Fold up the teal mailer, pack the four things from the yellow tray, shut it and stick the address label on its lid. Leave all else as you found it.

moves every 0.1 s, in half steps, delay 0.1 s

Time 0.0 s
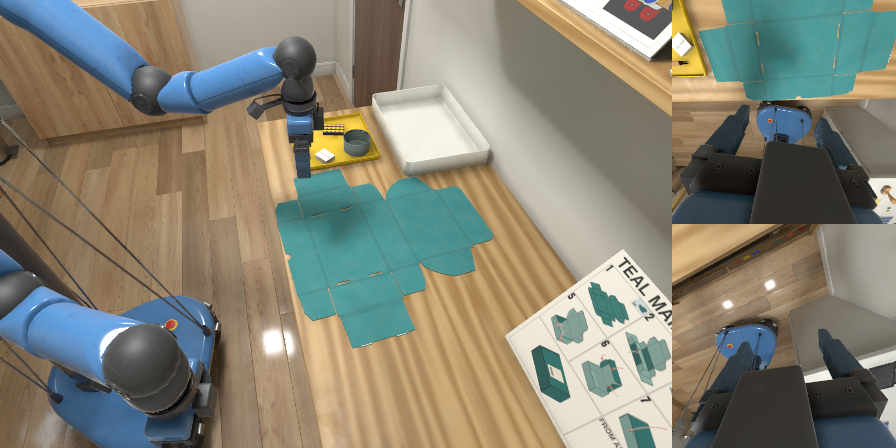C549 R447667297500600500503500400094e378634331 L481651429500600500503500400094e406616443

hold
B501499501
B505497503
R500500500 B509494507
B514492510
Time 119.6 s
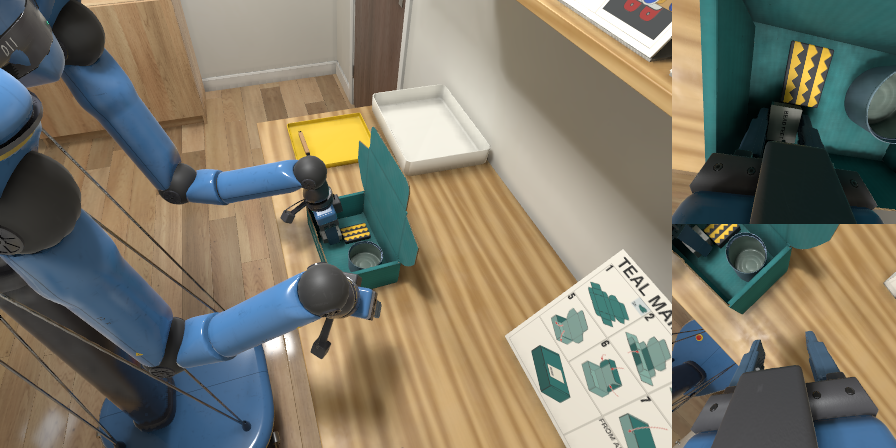C549 R510683356527588539594485468060e425672332 L495715430518598505529500404049e405670433

hold
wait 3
L500464500501500496500
L500426500504500491500
L500408500504500488500
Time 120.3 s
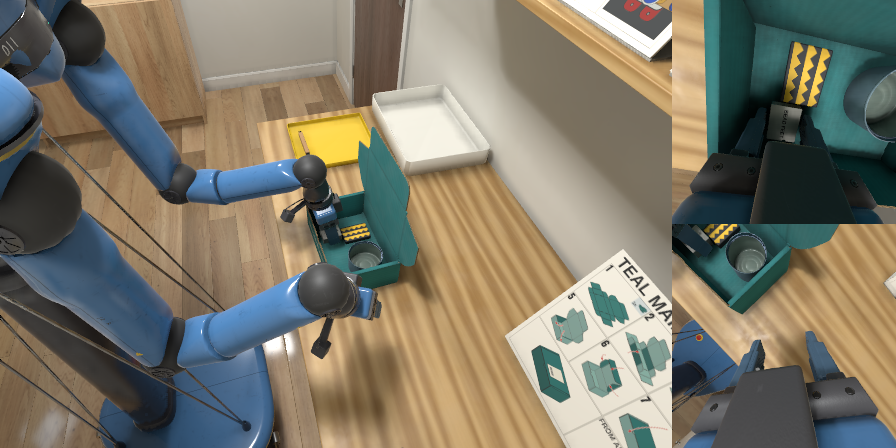C549 R510684356527588539594485468060e425672332 L495712430519598506529500404050e405670433

L499408502504502488494
L496424512504508491500
L494444525505514494500
L490468537507522497500
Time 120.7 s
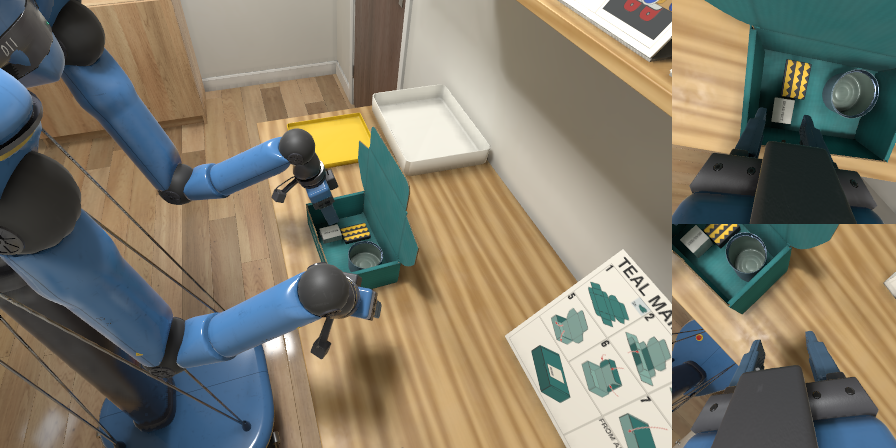C549 R510683356527588539594485468060e425672331 L494693431528596508526500404050e405670433

L488488543507530500494
L486496547508534503500
L484498550508536503494
L485500551509536501500
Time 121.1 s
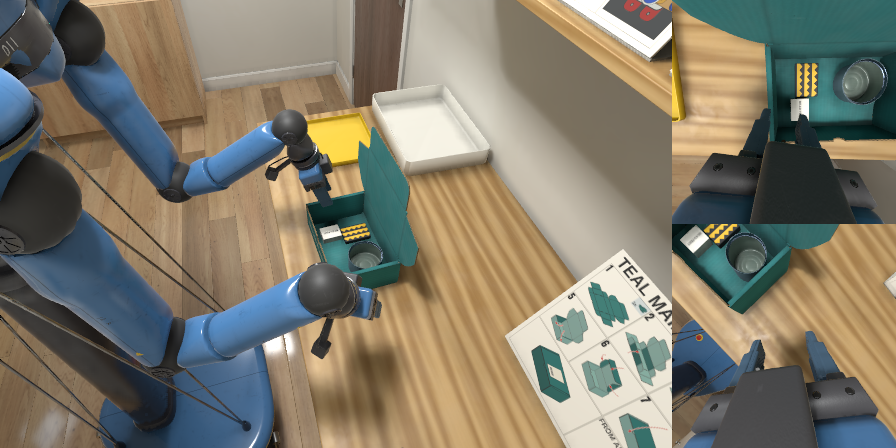C549 R510683356527588539594485468060e425672332 L492689440530595506505505400038e404671435

L485500551509534501500
L485500551508534503500
L484500553508534503500
L483502557508534503500
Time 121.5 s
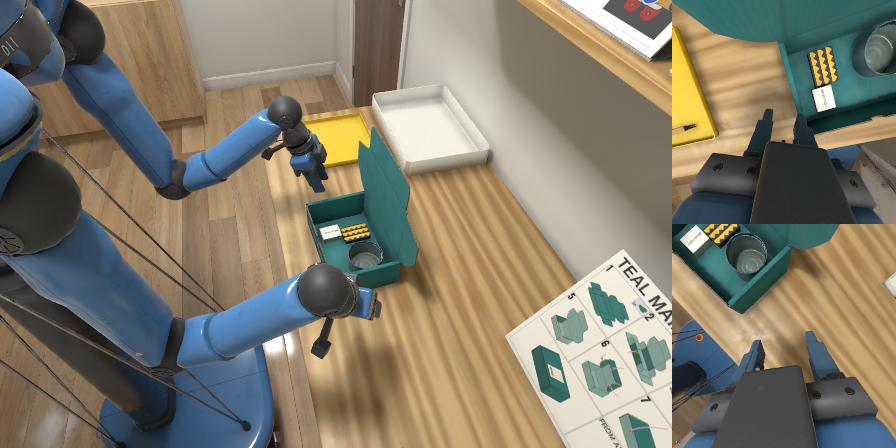C549 R510683356527588539594485468060e425672331 L489689450530595504481510402032e401671438

L483504564508534503500
L484508577506534505500
L483512589505534506500
L481514595507534507500
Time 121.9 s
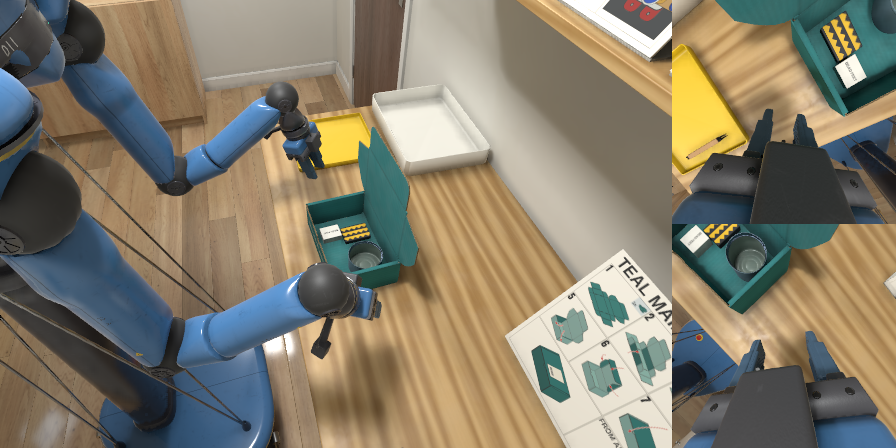C549 R510683356527588539594485468060e425672331 L485690466528596501453514413032e402671441

L481514595507534507500
L481512595507534507500
L481512595508534506500
L481512595508534506500
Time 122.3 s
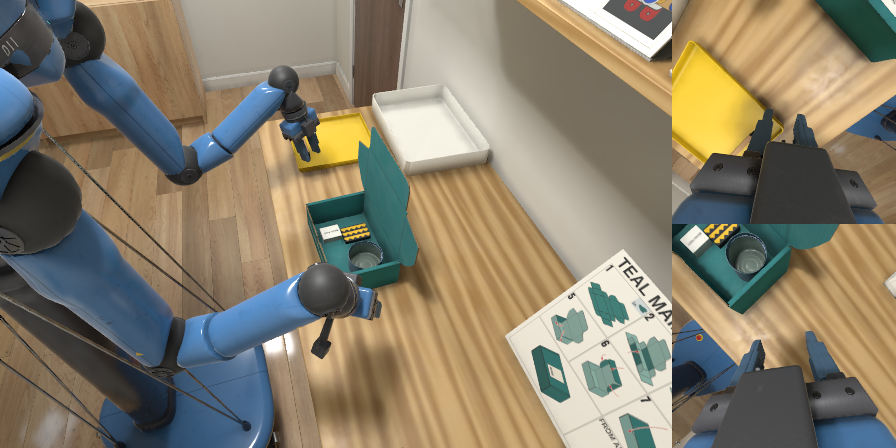C549 R510683356527588539594485468060e425672332 L480693487522597498431514429032e405669449

L481514595507534507500
L481514595507534507500
L481512595507534507500
L482512593509534509500
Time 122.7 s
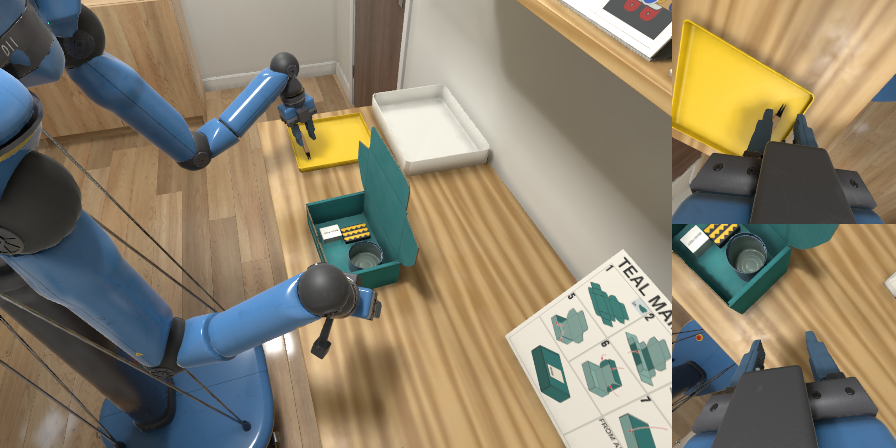C549 R510683356527588539594485468060e425672331 L476696508517599497414513450032e410665459

L485510585508532506500
L490506552505520504500
L496502519
hold
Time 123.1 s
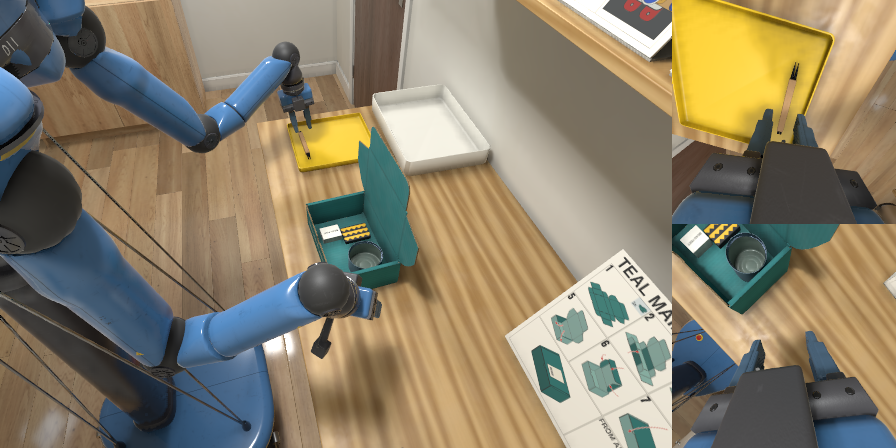C549 R510683357527588539594485468060e425672332 L472699525512599498405511471032e413661469

hold
hold
hold
L502540497491504509500
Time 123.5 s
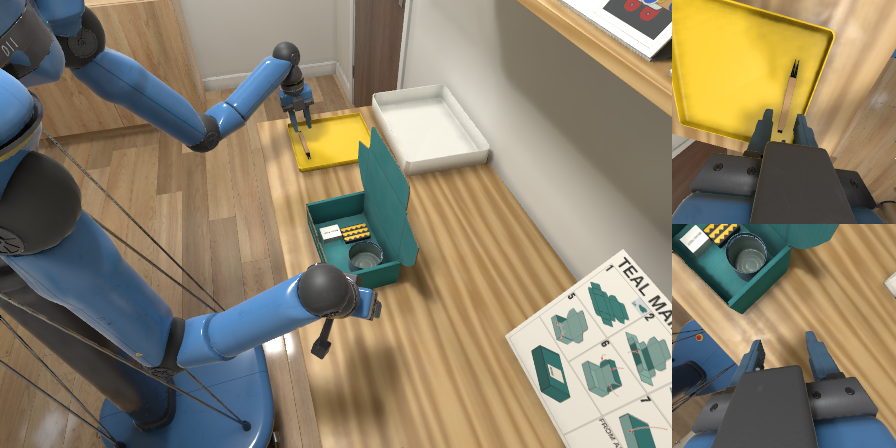C549 R510683356527588539594485468060e425672331 L472699525512599499405511471032e413660469

L503576492484508518500
L502572494488506513500
L502550497
L500528497500500500500
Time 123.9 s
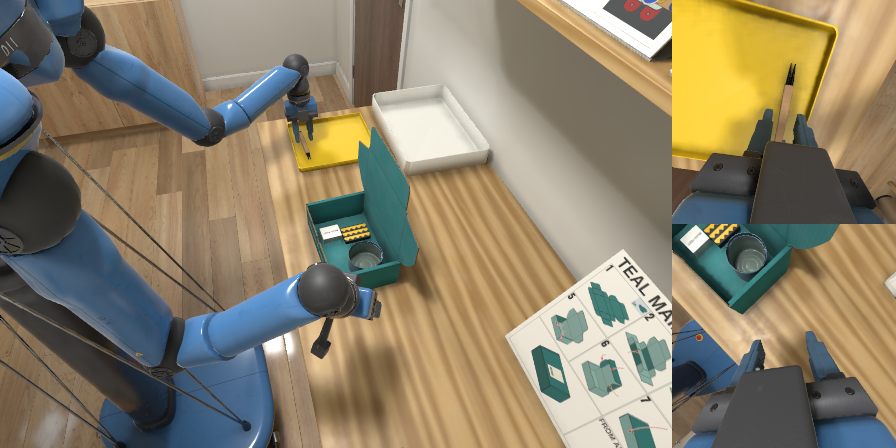C549 R510683356527588539594485468060e425672331 L473709524503600491403501474032e417658472

L498512499
hold
hold
L500500500500500500494
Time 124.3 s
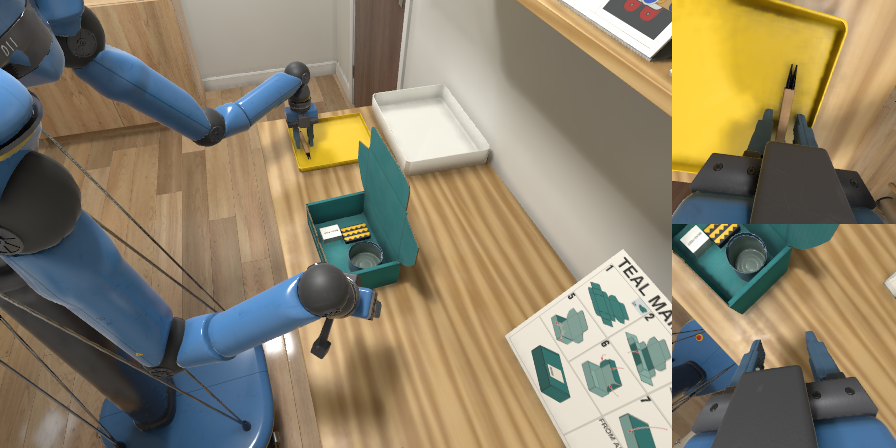C549 R510683356527588539594485468060e425672332 L473715524503599490403500474032e417658472

hold
hold
hold
L500498500500500500494
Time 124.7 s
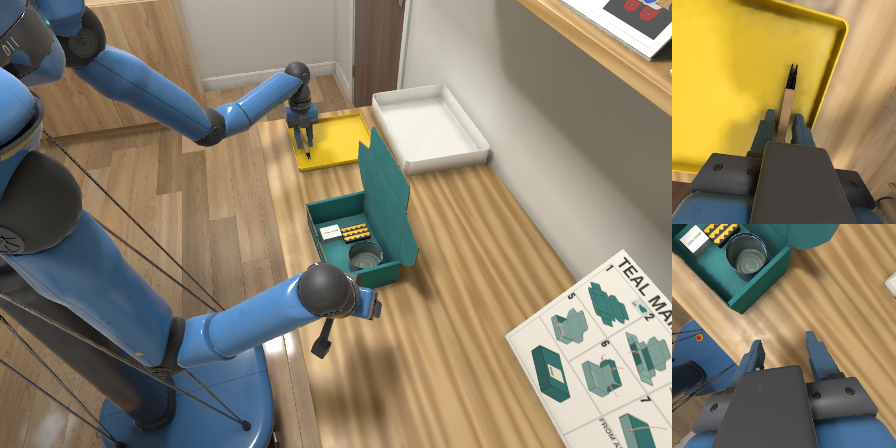C549 R510684356527588539594485468060e425672332 L473715524503599490403500474027e417658471

hold
L500500500500500500494
hold
L500500500500500500495
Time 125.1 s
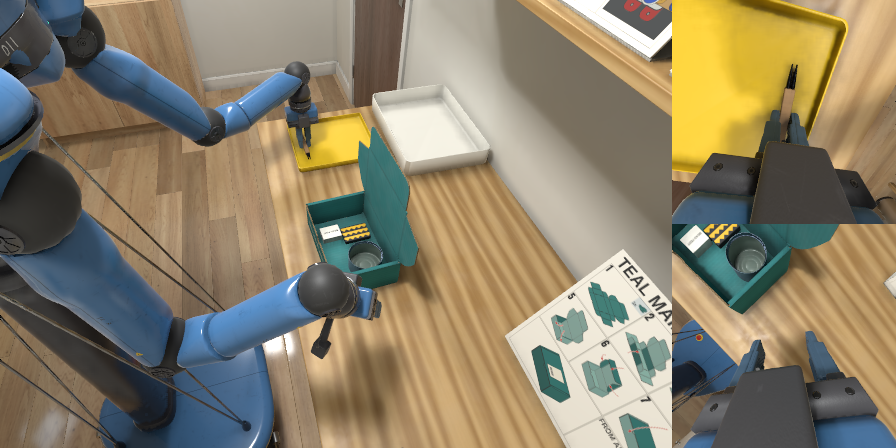C549 R510683356527588539594485468060e425672332 L473715524503599490403500474014e417658472

hold
L500500500500500500495
L500500500500500500504
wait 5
L500464500502500497500
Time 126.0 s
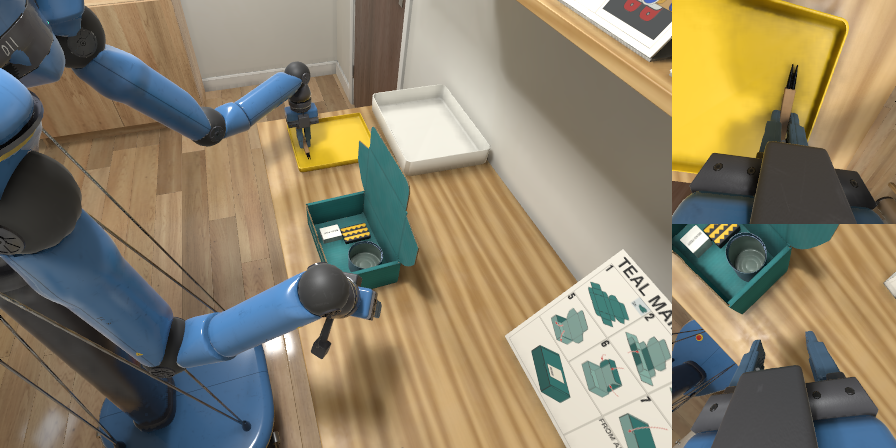C549 R510683356527588539594485468060e425672332 L473715524503599490403500474013e417658472

L500432497507500493500
L502422484511500488500
L503428465511500485500
L508452434508500486500
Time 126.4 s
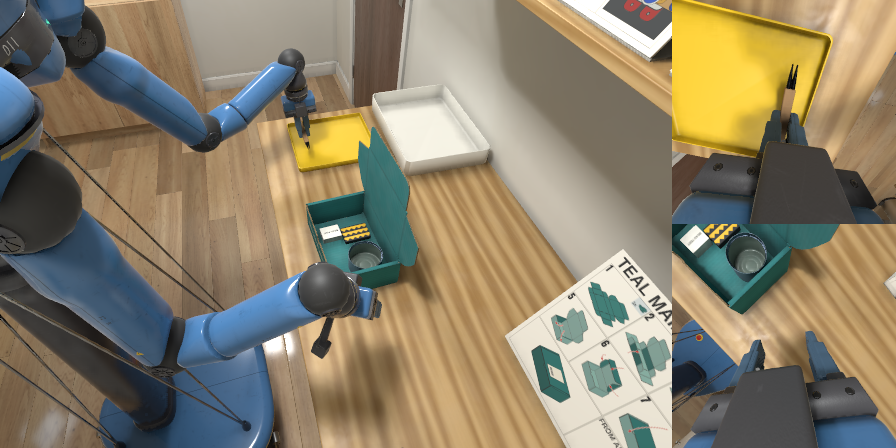C549 R510684356527588539594485468060e425672332 L473701522510599497404508475013e414660469

L512478408503500490500
L516490396500500493500
L516490393500500493500
L515490395500500490500
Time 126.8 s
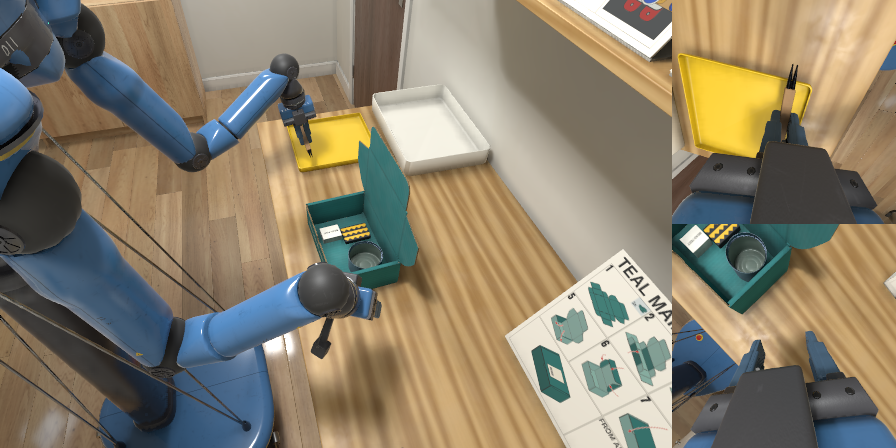C549 R510684356527588539594485468060e425672331 L476696502517598500405517475013e409666457

L515490395500500490500
L515490395499498492500
L515492395499500492500
L515492395499500492500
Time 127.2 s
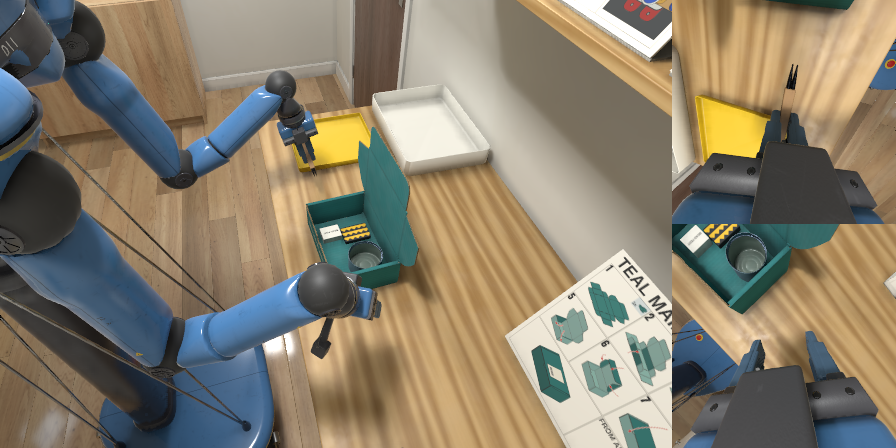C549 R510683356527588539594485468060e425672331 L479694482523597501406523474013e402670446

L515492395499500492500
L519492395499500494500
L522494395498500496500
L526498396497500500500
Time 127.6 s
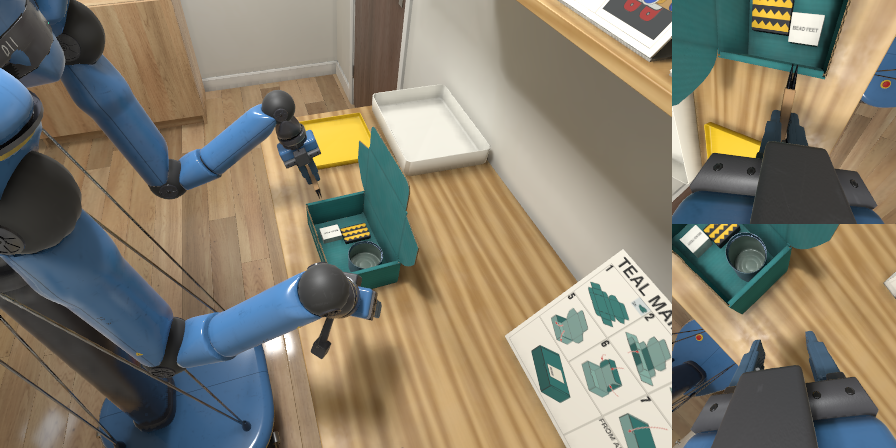C549 R510683356527588539594485468060e425672332 L483692459529596501408528474013e397672439

L528500397496500502500
L529500398496500502500
L529500398495500504500
L529500395496500505500
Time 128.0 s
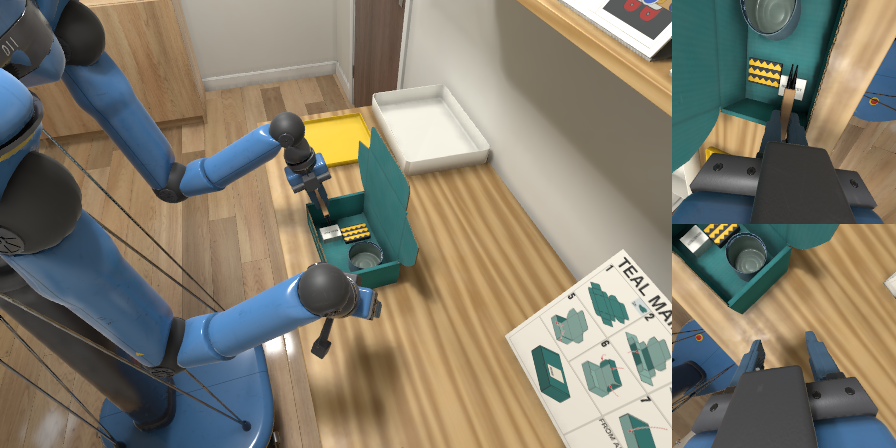C549 R510684356527588539594485468060e425672332 L490692433528596499407526473013e401671435

L528500397498500503500
L528500399496500502500
L527498408495500504500
L517498443
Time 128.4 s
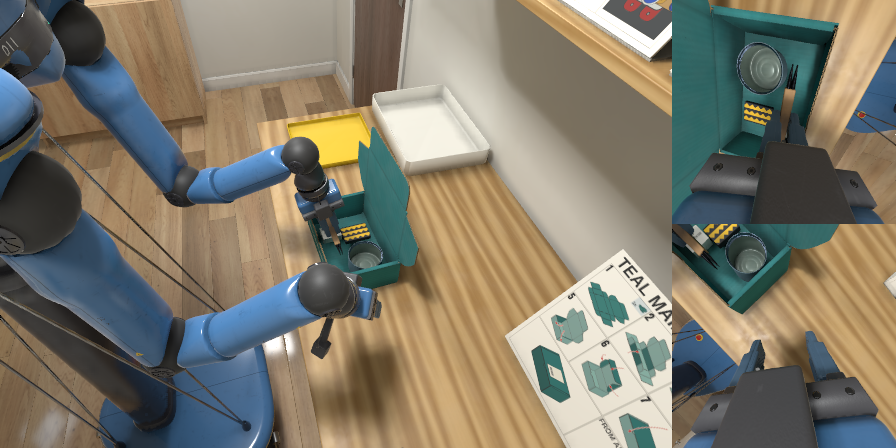C549 R510683356527588539594485468060e425672332 L497692410525597497407523472013e410669429

L506500477
hold
hold
hold
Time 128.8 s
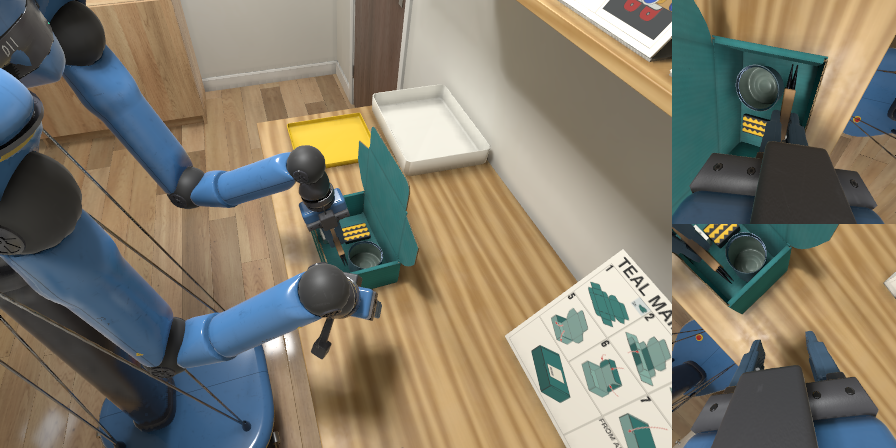C549 R510683356527588539594485468060e425672331 L498692405524597496407522472013e413667426

hold
L500540500496500512500
L499580502492498524500
L499590502492498529500
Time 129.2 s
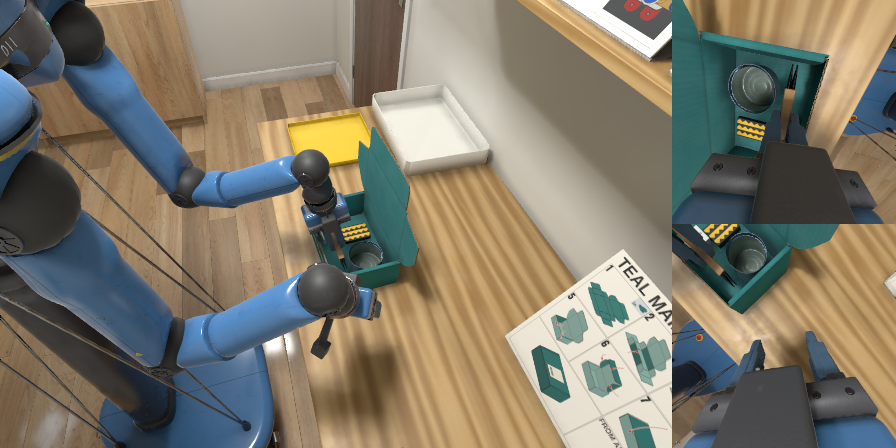C549 R510683356527588539594485468060e425672332 L498696405520598495406518472013e414667427

L500580500492500524500
L499556502495500514500
L500532500499500504500
L498516499
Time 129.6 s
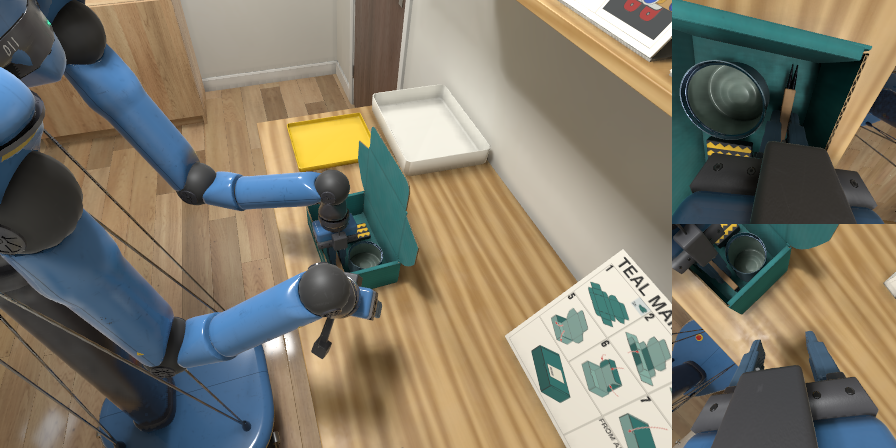C549 R510684356527588539594485468060e425672332 L498714405503599490404500471013e418665427

L498508499500500500511
hold
hold
hold
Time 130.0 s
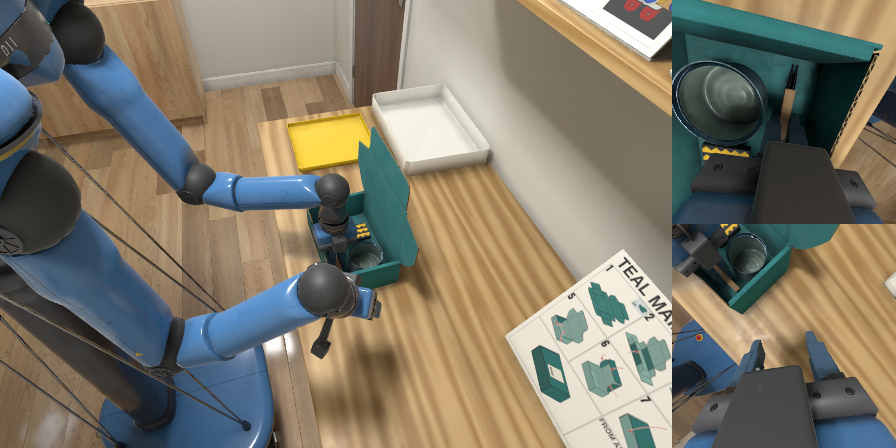C549 R510683356527588539594485468060e425672332 L498715405503599490404500471013e419665427

hold
hold
hold
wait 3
R500492500e500492500 L500492500e499494502
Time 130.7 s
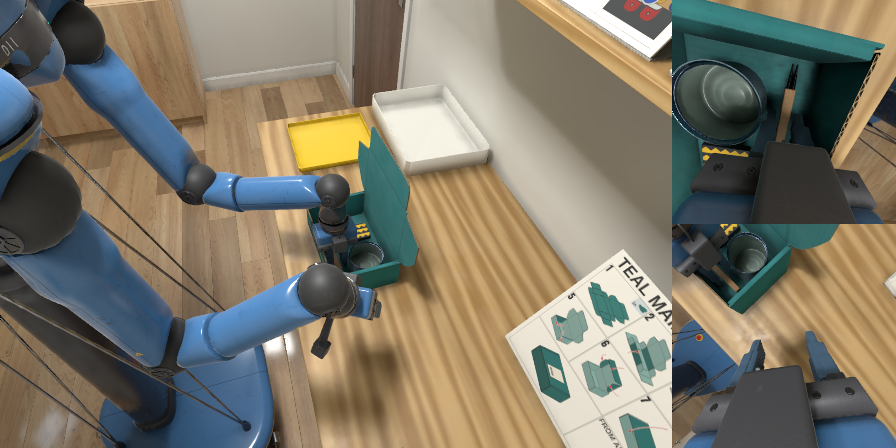C549 R510683356527588539594485468060e425672332 L498716405503599490404500471024e419665427

R500478500e500480500 L500478500e499480502
R500464500e500466500 L500464500e500466500
R497454500e503460500 L499452502e500460500
R497450500e504458501 L499450502e500460500
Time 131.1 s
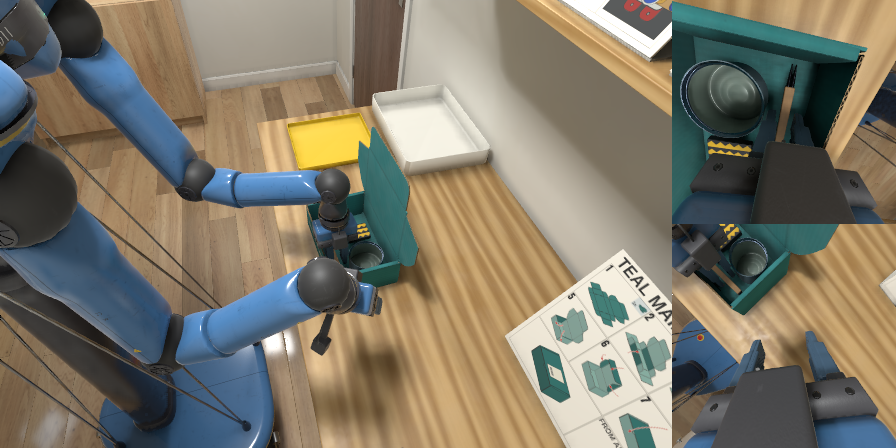C549 R510680356527588539594485468060e425668332 L498712405503599490404500471024e419661427

R500452500e504460501 L500454500e500460500
R502458501e503460500 L500458500e500460500
R500462500e500460500 L500462500e500460500
R500462500e497460500 L500464500e498460499
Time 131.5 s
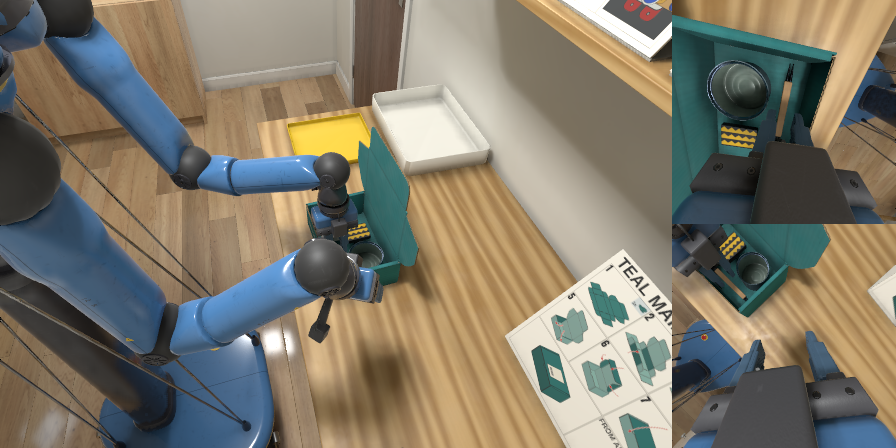C549 R510669356527588539594485468060e426659332 L498701405503599490404500471024e419652427

R500460500e498460499 L500460500e498460499
R498458499e500460500 L500458500e500460500
R498460499e500460500 L500460500e498460499
R500464500e497460500 L500464500e497460500
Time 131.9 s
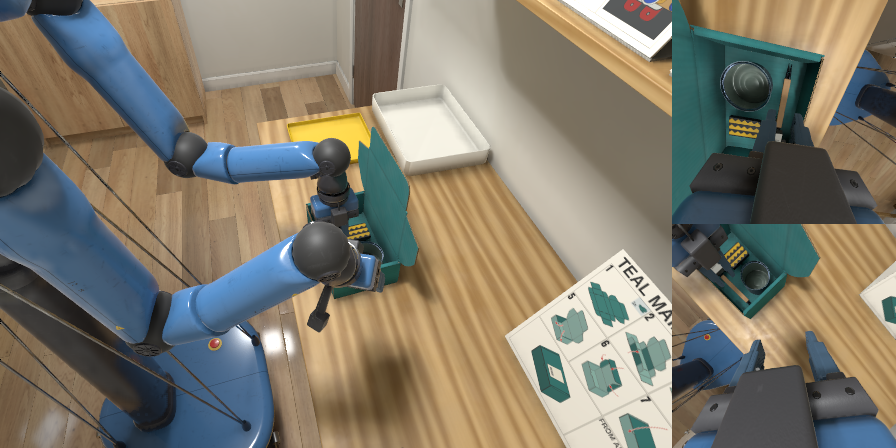C549 R510661356527588539594485468060e426650332 L498693405503599490404500471024e419643427

R500472500e493460500 L498472499e497460500
R500486500e493476500 L498486499e497476500
L500496500
hold
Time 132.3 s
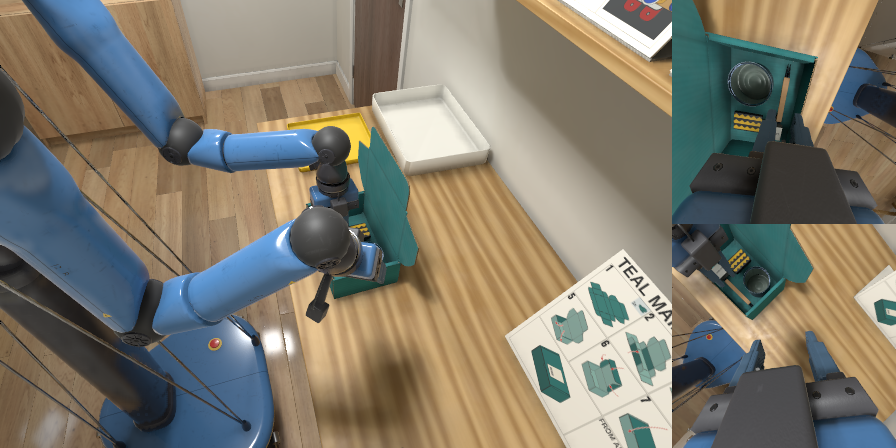C549 R510654356527588539594485468060e425642331 L498686405503599490404500471024e418635427

hold
hold
R505488538491494489500 L500510500505500484500
R507476576484486478500 L499520504508502469540
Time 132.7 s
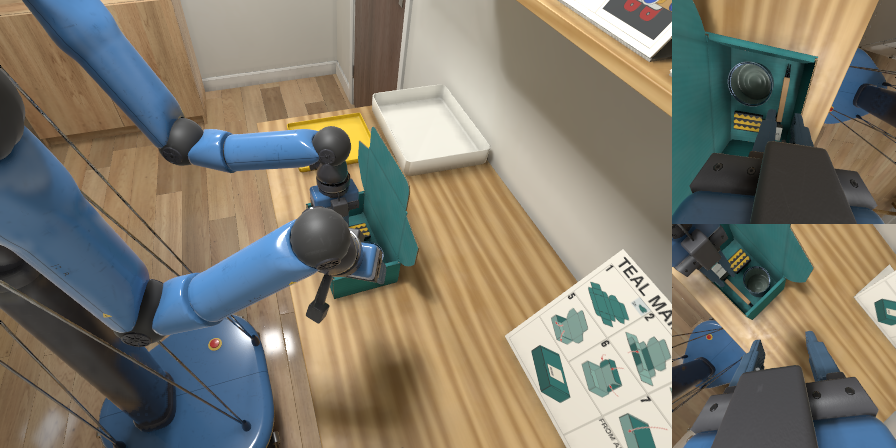C549 R510654356527588539594485468060e425642332 L498686405503599490404500471024e419636427

R506472591480484473500 L497520518504502471540
R507472589481484472500 L499516536495500479540
R508472587483484473500 L502510566485500494540
R511472587482484474500 L504504587475502504540
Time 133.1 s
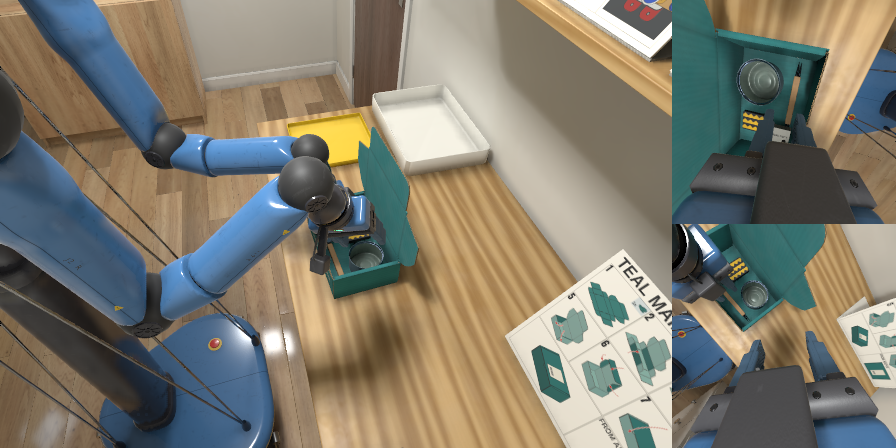C549 R511649374540587530592464482060e425642335 L498690409522597492406519471036e407640430

R513474588482484474500 L506502598471504509540
R512474590482484474500 L505502600471504509530
R508472587482484474500 L503498598471504509500
R508472587483484473500 L502498590473502510500
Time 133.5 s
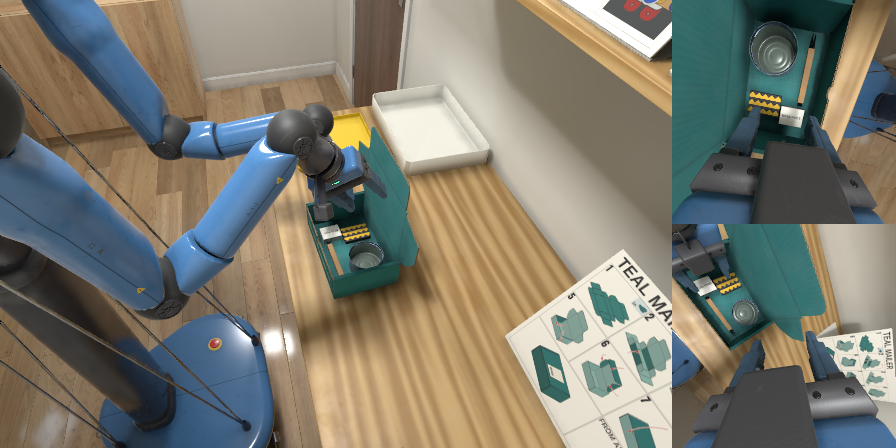C549 R514643394554581523583445500060e429641342 L499691430517594472405508471072e409639438

R507472586481484472500 L500496554485502507500
R507474579482484474500 L500498517496500502500
R504482550491490486500
R501492516 L500498497
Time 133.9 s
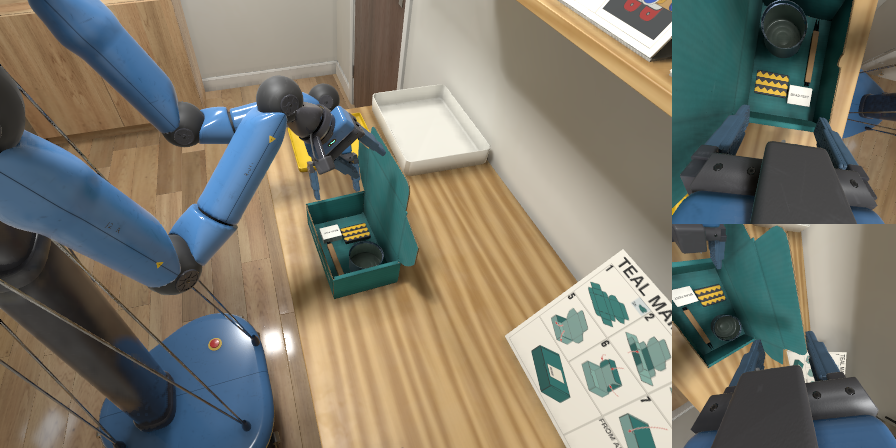C549 R515637413567572520569430519060e431639352 L499691443512590459404500472094e415637444

R500498500
hold
hold
hold
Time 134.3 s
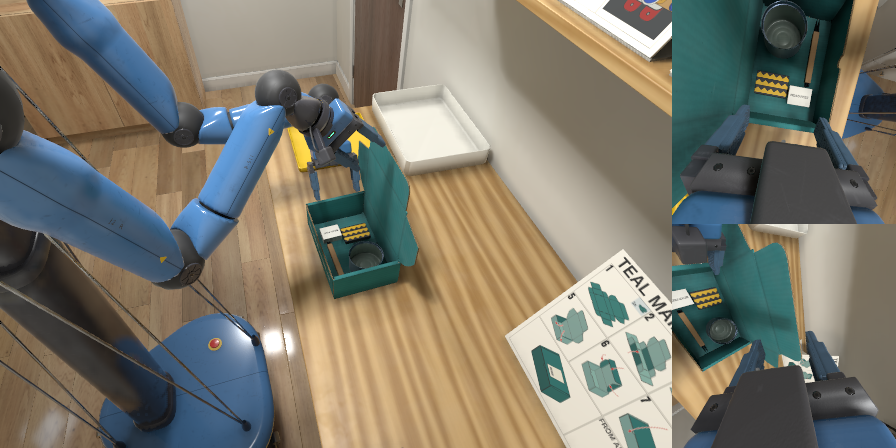C549 R515636415568571520568430520060e432638353 L499690442513591459404500471094e415637444

R523520506 L500516500
R543542512 L498528499
R551552515 L498526499
R551550515 L500518500
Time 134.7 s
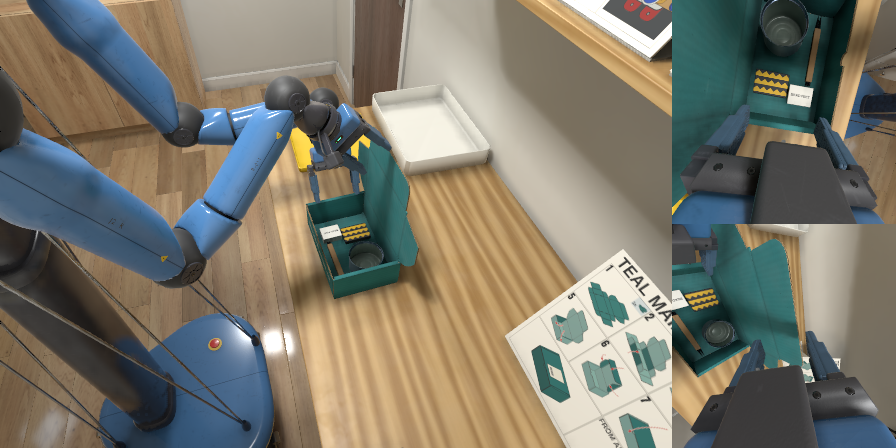C549 R520641417568571520568430520060e433638354 L499694442513591459404500471094e415637444

R549550514 L500512500
R548546512501500496493 L500514500
R527530507503500485500
R503514502507500473483
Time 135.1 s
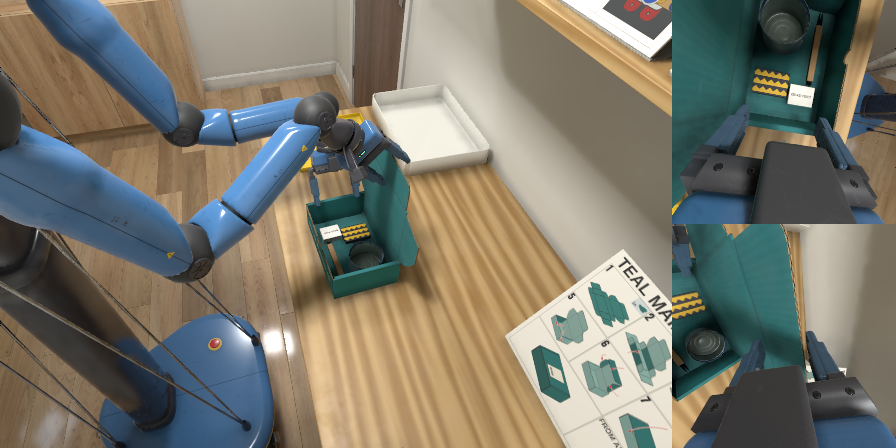C549 R531651420569570520567429520060e437636355 L499695442512591459404500471094e415637444

R491508499509498467500 L500514500
R488508496509500467473
R488520496508500469500
R492524497508500469490
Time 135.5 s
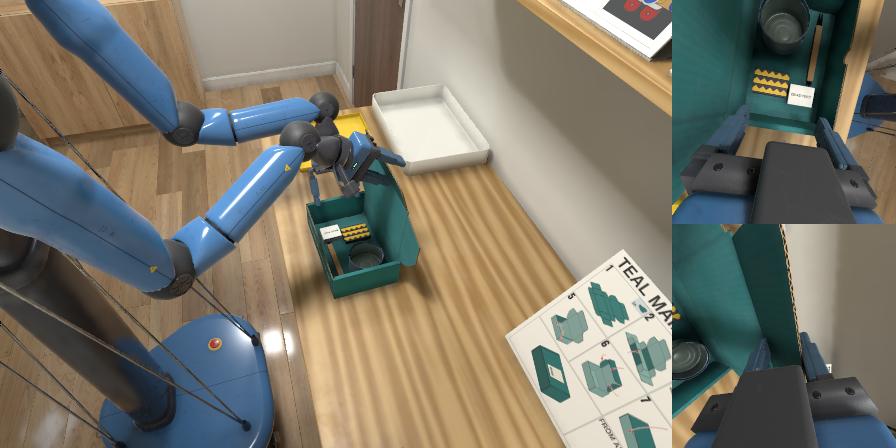C549 R529652419583551524549414514037e429640348 L499695442512591459404500471094e416636444

R495524496509500470488
R494520498509500467486
R494520498509500467500
R497514498509500467492
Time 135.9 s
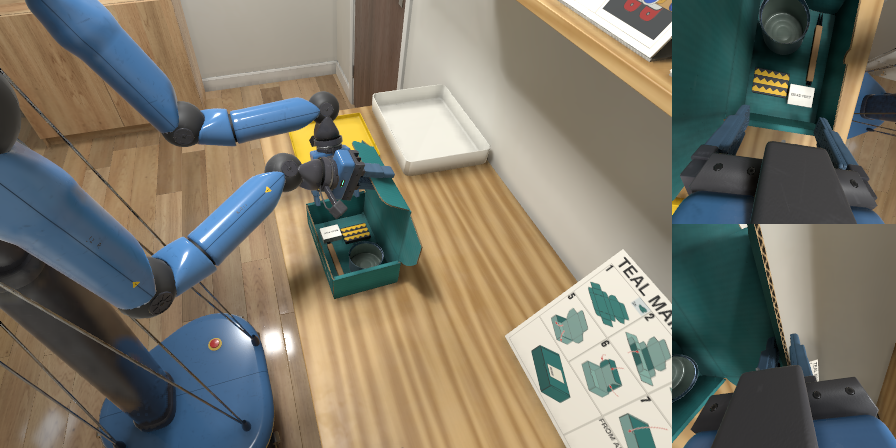C549 R527655419592528527527404508015e422642342 L499695442512590459404500471094e415637444

R498516499509500467493
R501510498510500465500
R501508498509500467500
R503504500509500467500
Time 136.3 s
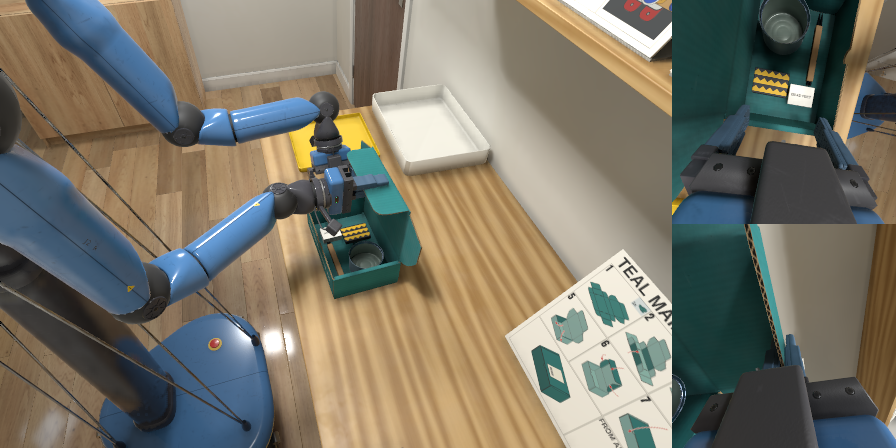C549 R525658418596506528505400502008e420643341 L499695442512590459404500471094e415637444

R503502500510500465500
R502502501509500467500
R502500501505500479500
hold
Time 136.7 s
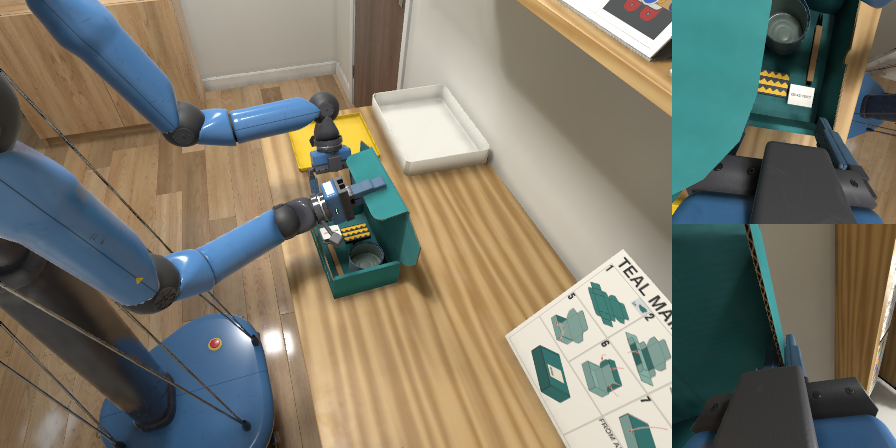C549 R525659418593477528478403494008e424642345 L499695442512590459404500471094e415637444

R504498501501500498500
hold
hold
R503496500495500514537
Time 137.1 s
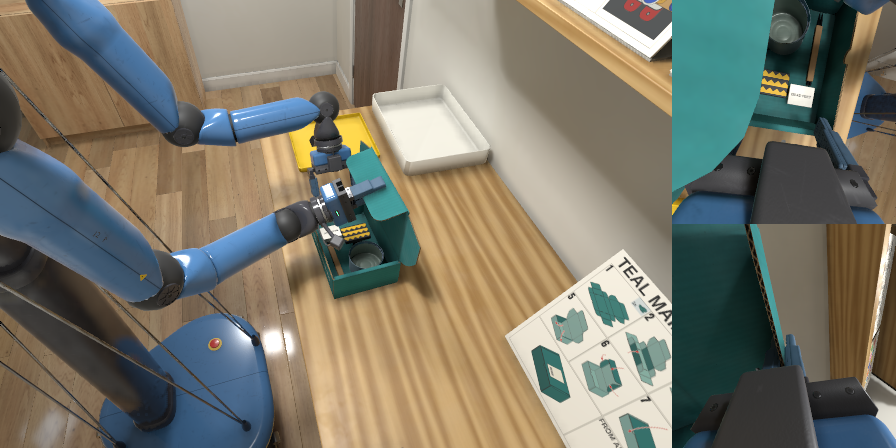C549 R525659418593475528476403493008e424641346 L499695442512590459404500471094e415637444

R501492498492500529500
R498484499491500533500
R497476498491500530500
R476478495491500530500
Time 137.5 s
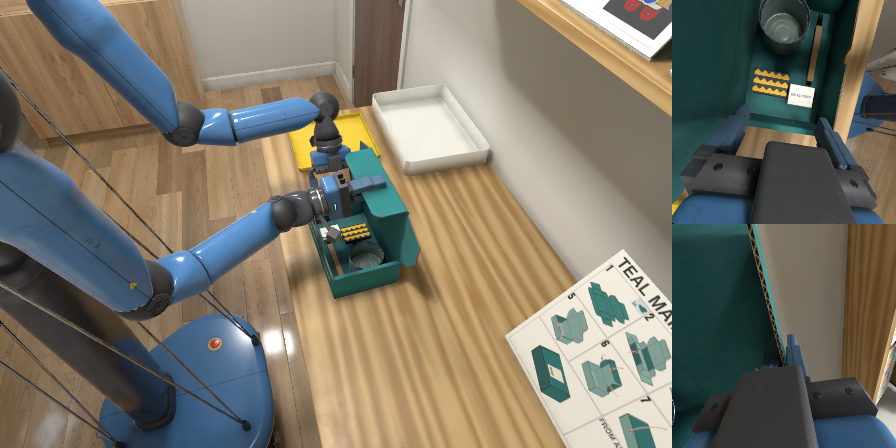C549 R524657418596493528493400498019e420642341 L499695442512590459404500471094e415637444

R454482489491500533500
R446486473490498535500
R447488454490498535496
R463496449493498537500
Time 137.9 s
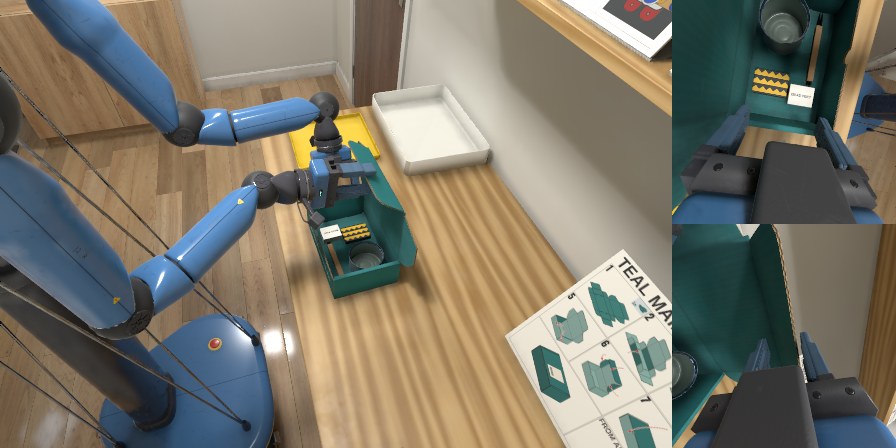C549 R516652414594518528517402505045e414643333 L499695442512590459404500471094e415637444

R487506453496496536500
R505512462501492536500
R513514468506490536500
R519514470507488535500
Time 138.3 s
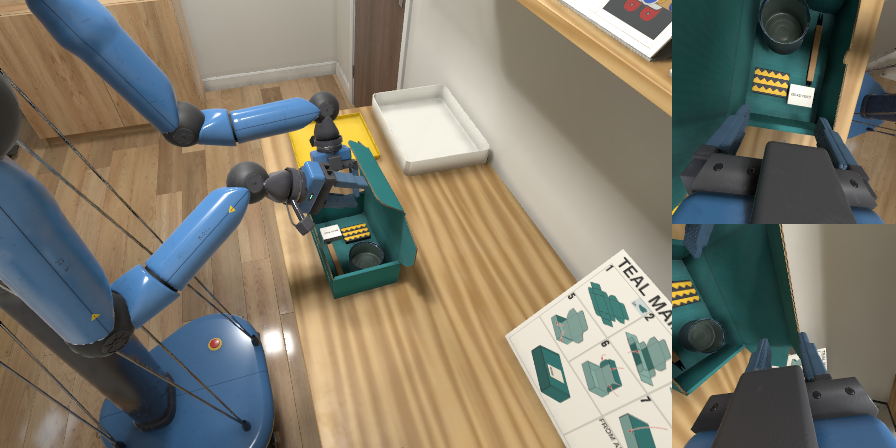C549 R511652404585543531543410509041e409643327 L499695442512590459404500471094e415637444

R522514469507488535500 L500514500500500500460
R522516469506488536500 L496496512500500500460
R523516472506488536500 L493470530500500500460
R521512471507490535500 L496446544497500498460
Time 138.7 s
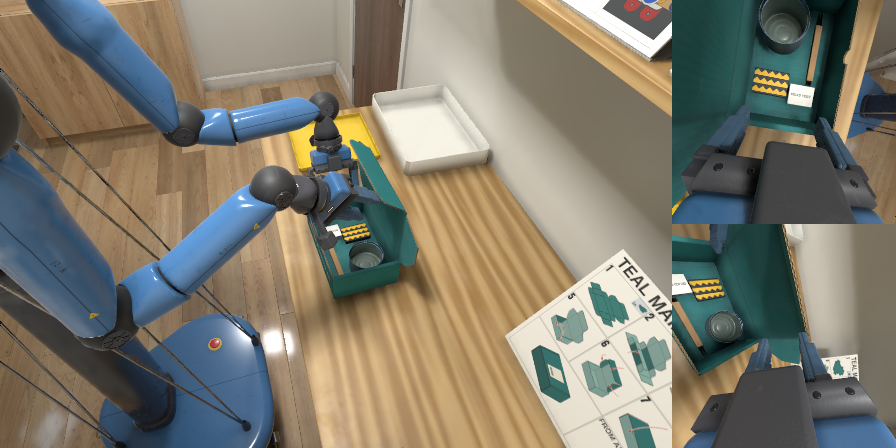C549 R515655396567562540564424510041e412643331 L498695443512590459404500471085e415637444

R518510468507490535500 L499436553488500496470
R516510467507488535500 L498436558484500495500
R516510467507488535500 L501436560482500494500
R518510468507490535500 L504438560479502495500
